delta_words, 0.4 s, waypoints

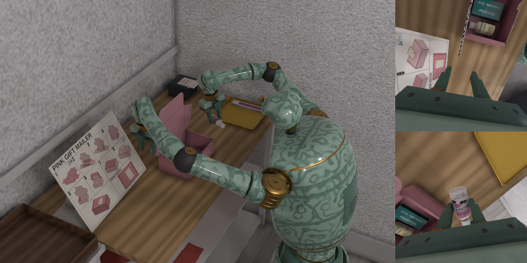R 88 1350 2039, 17 98 6, 82 -18 55, 37. L -190 1296 1732, 5 99 10, 88 0 -48, 45. Base. Camera 2276, 0 57 82, 100 -1 0

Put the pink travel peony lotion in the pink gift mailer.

R left 106 down 2 near 90 tipnear 2 ccw 27 tipleft 6 close 10 L right 0 B500500500
